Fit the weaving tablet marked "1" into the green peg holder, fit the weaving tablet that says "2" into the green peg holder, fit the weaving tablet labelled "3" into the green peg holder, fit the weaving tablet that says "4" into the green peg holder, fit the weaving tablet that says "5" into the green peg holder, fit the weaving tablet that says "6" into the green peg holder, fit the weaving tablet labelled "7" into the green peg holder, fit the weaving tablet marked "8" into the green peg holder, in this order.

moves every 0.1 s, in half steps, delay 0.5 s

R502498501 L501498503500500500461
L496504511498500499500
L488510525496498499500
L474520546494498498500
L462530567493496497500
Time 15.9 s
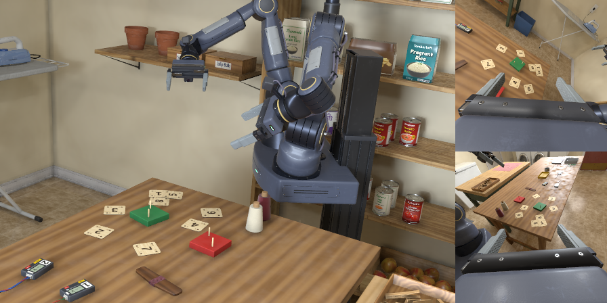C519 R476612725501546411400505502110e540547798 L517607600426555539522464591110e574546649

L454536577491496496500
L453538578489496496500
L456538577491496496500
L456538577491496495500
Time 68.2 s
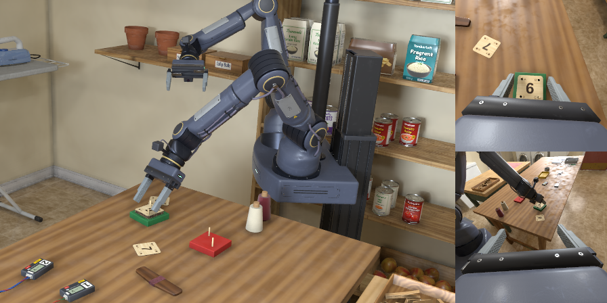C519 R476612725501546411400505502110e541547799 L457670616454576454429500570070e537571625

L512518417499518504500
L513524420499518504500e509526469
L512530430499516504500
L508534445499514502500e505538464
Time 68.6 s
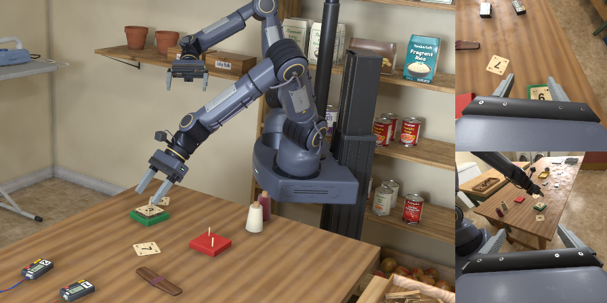C519 R476612725501546411400505502110e541547799 L459661604447575460439499579070e548564625

L506532455497512501500e524552449
L506524468497510501500e530548454
L505516481e520534471
L502506494e507516488
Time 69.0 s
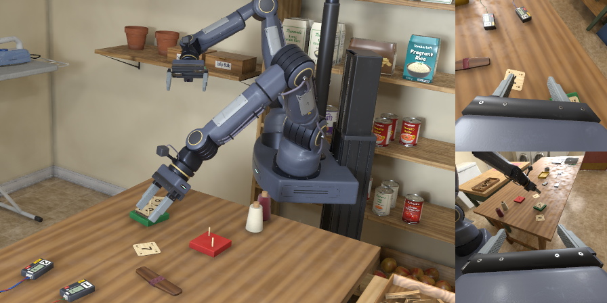C519 R476612725501546411400505502110e540547799 L461665586441574467451500587070e551568620

L502500501499502502500e501504496
hold
hold
hold
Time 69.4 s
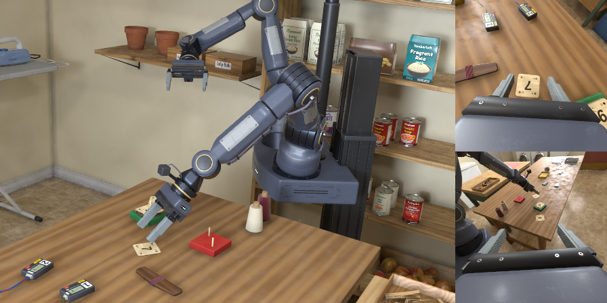C519 R476612725501546411400505502110e540547799 L462672575437573472459500591070e555578611

hold
L501496503
hold
hold
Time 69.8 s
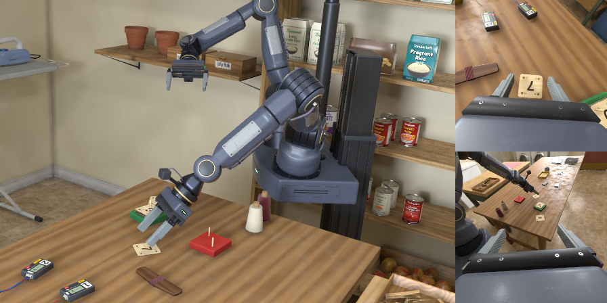C519 R476612725501546411400505502110e540547798 L462673574436572473460500592070e556580609

L501500503
L501510503
L500522504e465496514
L499532508501500498500e437486532
L500524504e418478548
L501510498498500499500e438482540
L503506499497500501497e470496517
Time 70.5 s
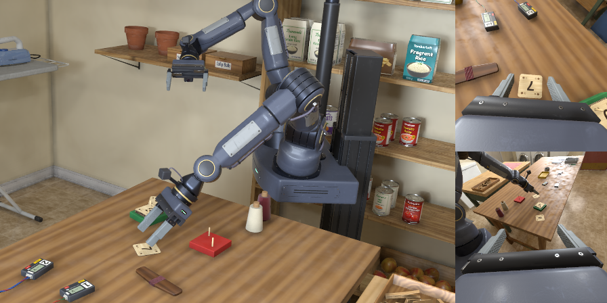C519 R476612725501546411400505502110e540547798 L462673575437572473460500592070e556580609

L504508500e486504503
L504506501500500500497
L501502503500500500497
L501502503500500500497
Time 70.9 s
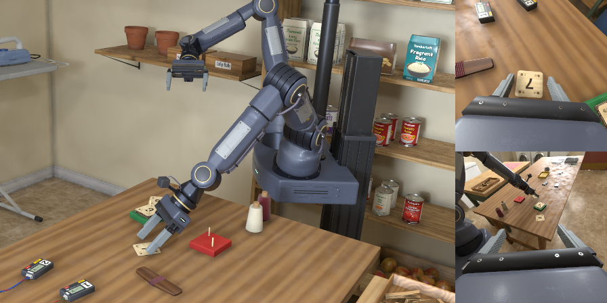C519 R476612725501546411400505502110e541547799 L462679575437573473460499592070e544577616

hold
L502502501501500498497
hold
L502502501500500500497
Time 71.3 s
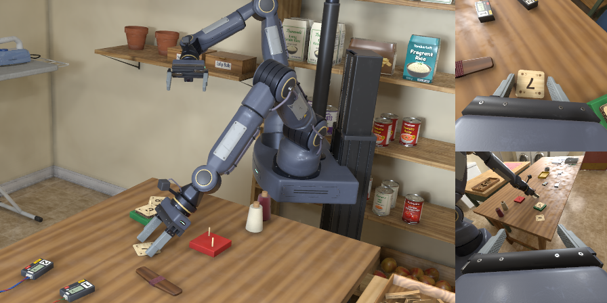C519 R476612725501546411400505502110e541547799 L462681575437572472460500592067e540577618

hold
L501502503500500500497
hold
L503502503500500500497
